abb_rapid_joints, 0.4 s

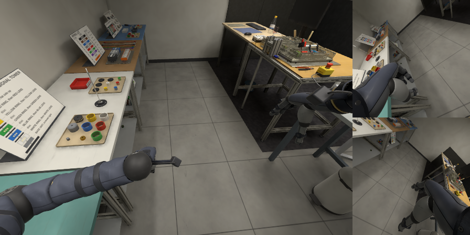R joints 19 123 -17 132 93 -42 42, 409 -365 337, 0 0 -100, 100 0 0, 96, tips 15 -12 123, 21 106 124, 4 106 125, -13 107 122, -28 104 102. L joints 48 30 -75 123 18 -95 78, 446 54 103, 0 0 -100, -100 1 0, 7, tips 15 -31 124, 16 -62 125, 7 -44 75, -10 -40 66, -22 -39 59. Torso joints 738. Base. Head -6 43. Camera 133 -8 655, 73 -7 -68, -10 -99 0
T_ROB_R: MoveAbsJ [19.2,123.3,-16.7,132.4,92.9,-42.5,41.5], vmax, fine, tool0;
T_ROB_R: g_MoveTo 96.0;
T_ROB_R: Set_thumb [14.9,-12.0,123.1];
T_ROB_R: Set_index [21.1,105.6,124.2];
T_ROB_R: Set_middle [3.9,106.2,125.3];
T_ROB_R: Set_ring [-12.5,106.7,121.6];
T_ROB_R: Set_little [-28.2,104.4,102.2];
T_ROB_L: MoveAbsJ [48.0,30.0,-74.7,122.7,18.4,-95.3,77.5], vmax, fine, tool0;
T_ROB_L: g_MoveTo 6.5;
T_ROB_L: Set_thumb [15.3,-31.3,124.1];
T_ROB_L: Set_index [15.6,-62.1,125.4];
T_ROB_L: Set_middle [6.5,-43.5,74.7];
T_ROB_L: Set_ring [-10.1,-40.4,66.0];
T_ROB_L: Set_little [-21.7,-39.0,59.5];
Set_torso [738.1];
Set_base [0.0,0.0,0.0];
Set_head [-5.8,42.8];

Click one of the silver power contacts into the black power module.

T_ROB_R: MoveAbsJ [18.6,123.1,-16.2,132.2,92.7,-42.5,41.7], vmax, fine, tool0;
T_ROB_L: MoveAbsJ [48.1,30.0,-74.7,122.4,18.5,-95.0,77.4], vmax, fine, tool0;
T_ROB_L: g_MoveTo 6.4;
T_ROB_L: Set_thumb [15.4,-31.1,124.1];
T_ROB_L: Set_index [15.4,-61.9,125.5];
T_ROB_L: Set_middle [6.5,-43.4,74.7];
T_ROB_L: Set_ring [-10.2,-40.5,65.7];
T_ROB_L: Set_little [-21.5,-39.0,59.5];
Set_base [-110.4,0.0,0.0];
